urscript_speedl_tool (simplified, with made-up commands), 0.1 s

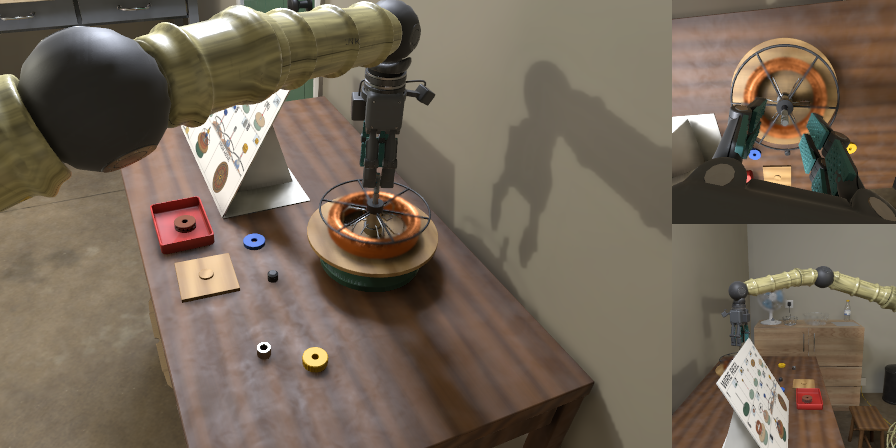R 89 498 826, 0 100 0, 3 0 -100, 56. Camera 697, 2 60 80, 100 -4 0

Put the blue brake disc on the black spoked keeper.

speedl(in_tool([-0.162, -0.030, -0.046, 0.01, 0.00, -0.20]), a=5)
rq_move(117)
